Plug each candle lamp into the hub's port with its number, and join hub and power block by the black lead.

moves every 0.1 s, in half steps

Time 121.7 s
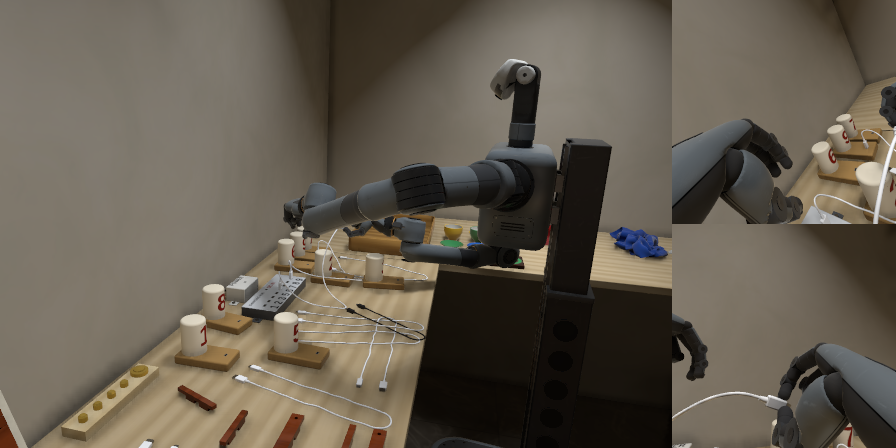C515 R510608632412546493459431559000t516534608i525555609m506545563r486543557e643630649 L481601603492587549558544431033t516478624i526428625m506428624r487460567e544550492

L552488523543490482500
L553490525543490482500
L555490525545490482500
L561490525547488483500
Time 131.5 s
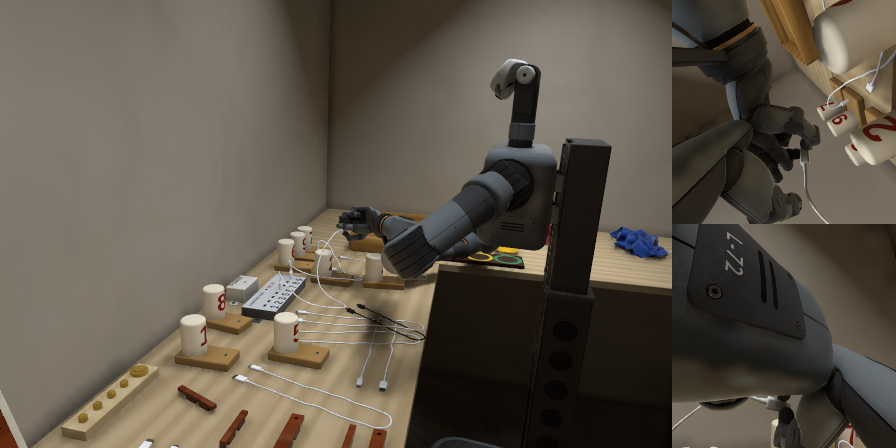C515 R510612633409541493463428559000t515534608i525554609m506545563r486543557e636625670 L510603623403509522479512403024t517475624i526431624m506436624r487460567e544586502

L498522502500500498500t500504500i500497500m500481501
L496518499508502488500i500496500m500481500
L495514497513502483500i500496501m500482500
L496508499514500480500
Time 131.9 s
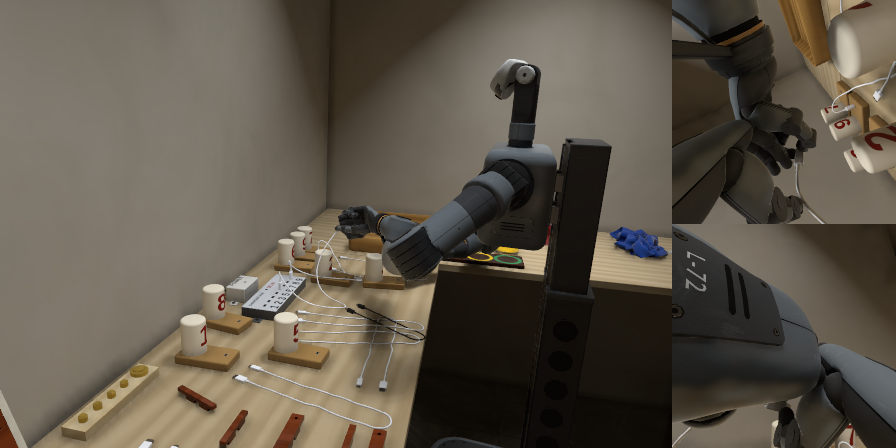C515 R510610633410542492462430560000t515533608i525554609m506545563r486543557e635625670 L509603622405519525480523405036t517478624i526428624m506423625r487460567e546586499

L494506499513500477500m500492500
L494502499515502474500m500496500
L492500500519502473500m500500501
L491498498520500471500m500503500e507500492
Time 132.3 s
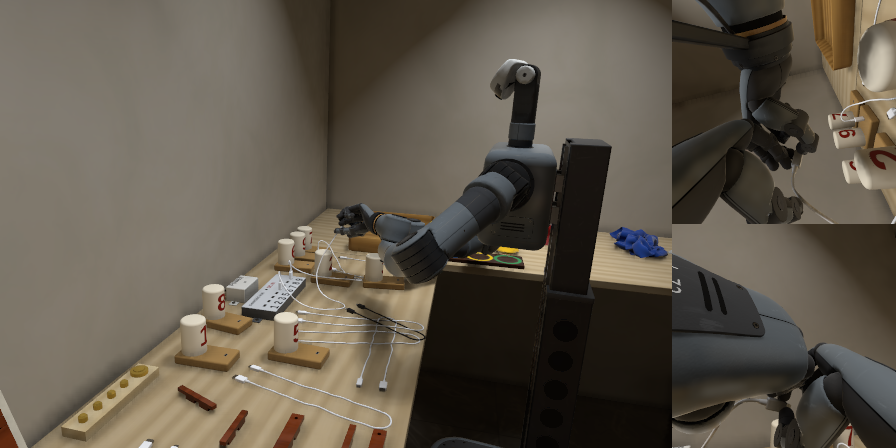C515 R510609632411545493460431560000t515533608i525554609m506545563r486543557e635625669 L508604621410533530484538409039t517478623i526429625m506417625r487460567e549586496

L493498497520500471500i500497500m500506500
L493498497520502471500m500509499
L493498497520502469500i500498500
L495498497520502471500i500499500m500505500
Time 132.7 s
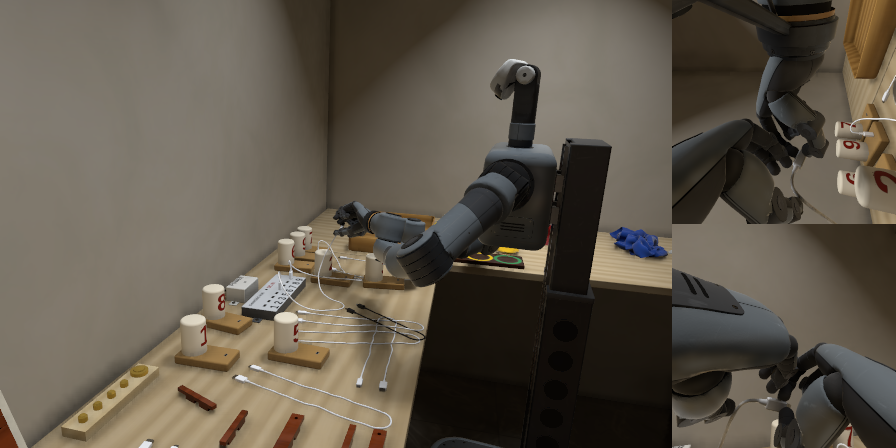C515 R510609632411546493460430560000t515533608i525554609m506545563r486543557e635626668 L507604621420547536493554416036t517478623i526426625m506426624r487460567e551586494

L495498497520502471500i500501500
L495500495520502471500
L495500497521502473500i500502500e517514492
L497500497523502472500i500501500
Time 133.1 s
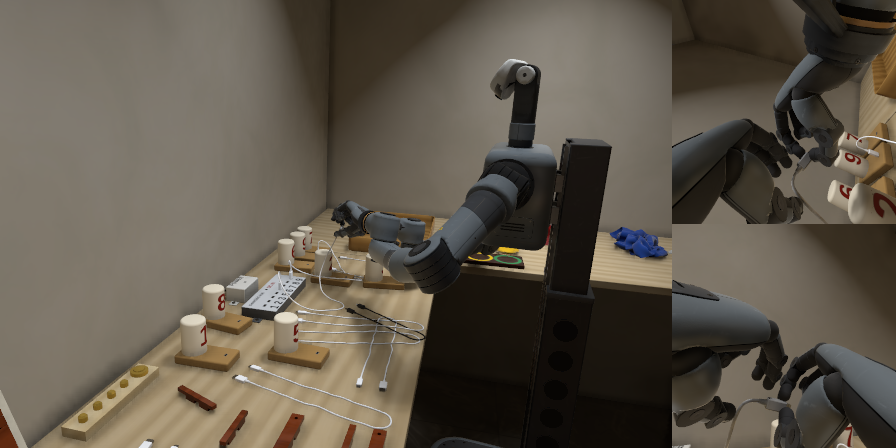C515 R510608632411546493460430560000t515533608i525554609m506545563r486543557e635626668 L506604620431556546505566425034t517478623i526427625m506428625r487460567e554589492

L498498498522502470500
L498500498520502471500
L498500498520502471500
L498500498520502471500t501500500
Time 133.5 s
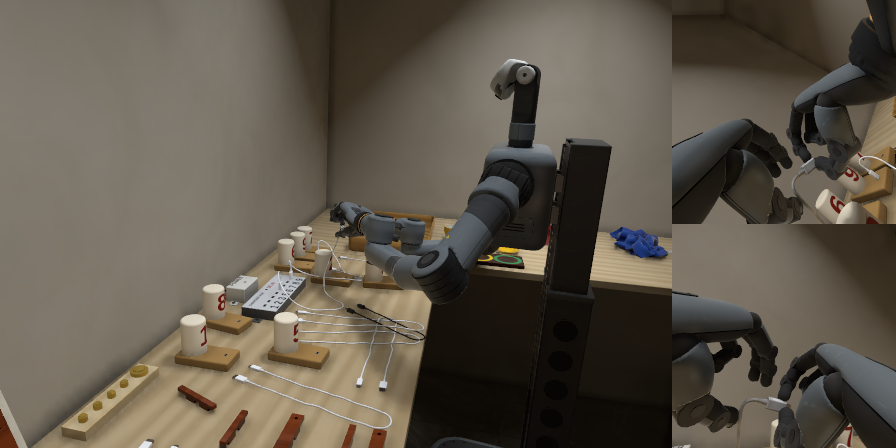C515 R510608632411546493460430560000t515533608i525554609m506545563r486543557e635626668 L506604620445562556519575436034t517479624i526428625m506428625r487460567e559595492

L498498500521502473500
Rt504508496i500494496 L500500500521502473500
Rt503505498i500497498r500500499 L500500500520502471500
L500500500520502471500
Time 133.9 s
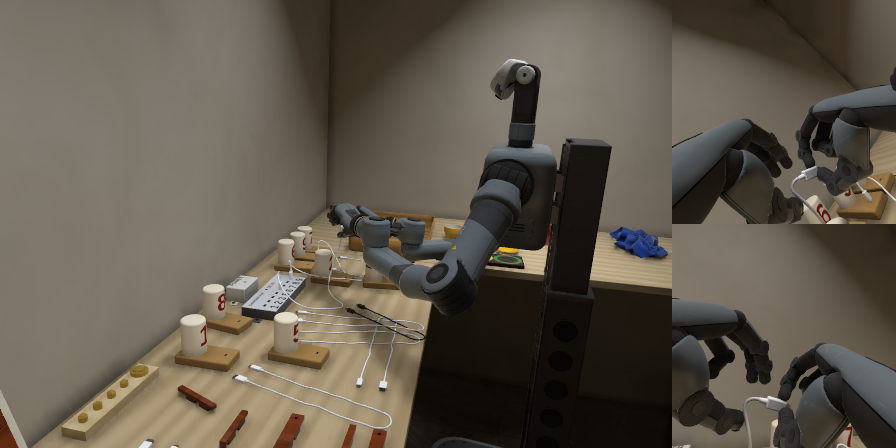C515 R510608632411546493460430560000t515533608i525554609m506545563r486543557e635626668 L506604620460563567535578448035t517479624i526428625m506428625r487460567e565601493

L502500502521502473500
L502500502521502473500
L500502502520502471500t501499500
L500506502520502471500
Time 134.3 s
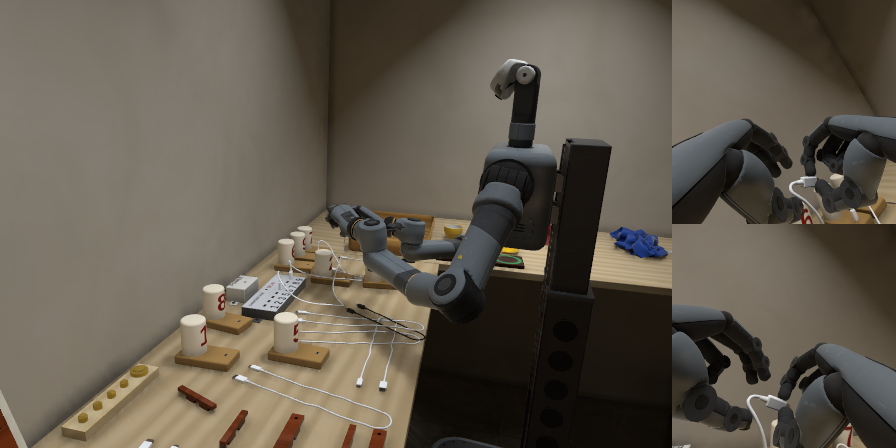C515 R510608632411546493460430560000t516534608i525555609m506545563r486543556e635626668 L507605621475559577551576459035t517479624i526428625m506428625r487460567e569607495

L503508503521502473500
L505508503521502473500
L505508505520502471500
L505508505520502471500
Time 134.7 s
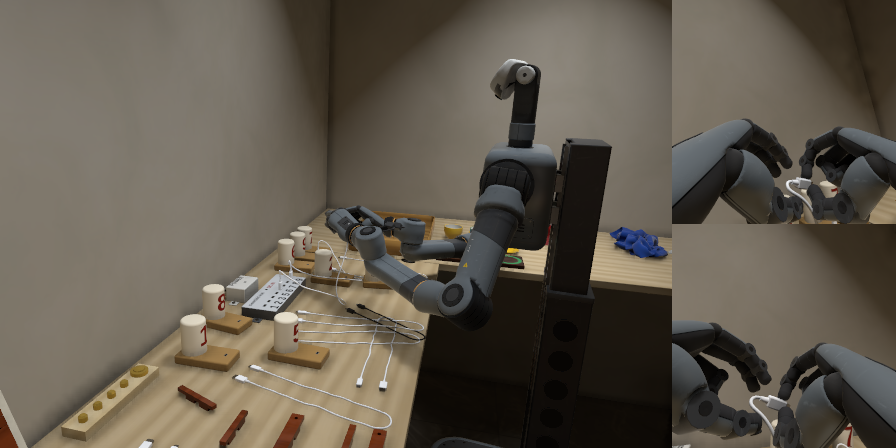C515 R510608632411546493460430560000t516534608i525555609m506545563r486543556e635626668 L508606622488550586566569469034t517478623i526428625m506428625r487460567e575613499

Rt502506498i499494498 L505508505521502473500
L505506505519500473500
L503504503513500483500
hold
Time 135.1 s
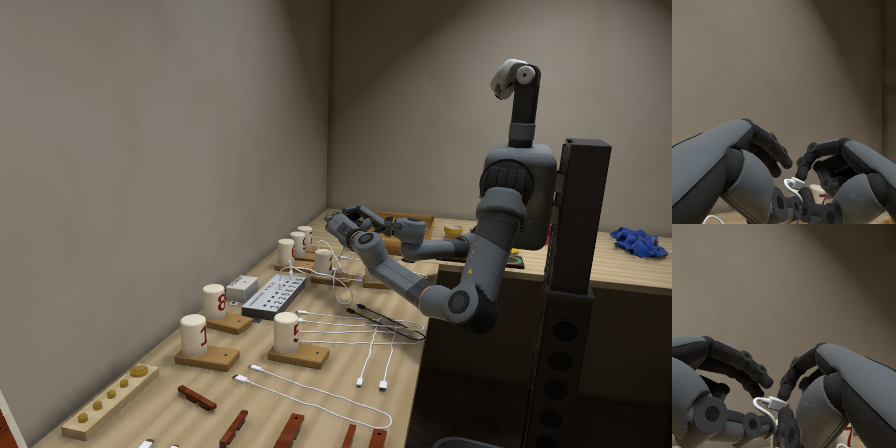C515 R510608632411546493460430560000t515534608i525554610m506545563r486543556e635626668 L509607623497540592577559477034t517478623i526428625m506428625r487460567e579617502

hold
hold
hold
Lt500501501
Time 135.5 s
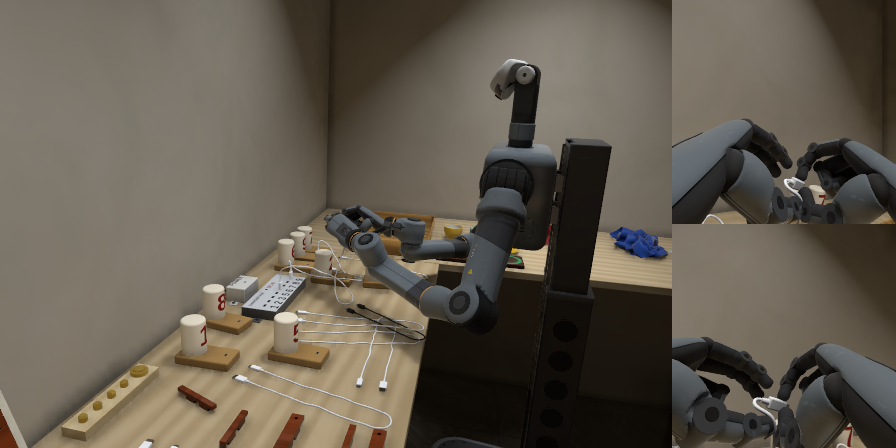C515 R510608632411546493460430559000t515534608i525554610m506545563r486543556e635626668 L509607623497540592577559477033t517478623i526428625m506428625r487460567e579617502

R500500500498498492500 L502498498
R498498500498494482500 L502496489
R498496502496490472500t503507497i499493496 L500494484
R498494502496486464500t503509496i499492495 L500492482
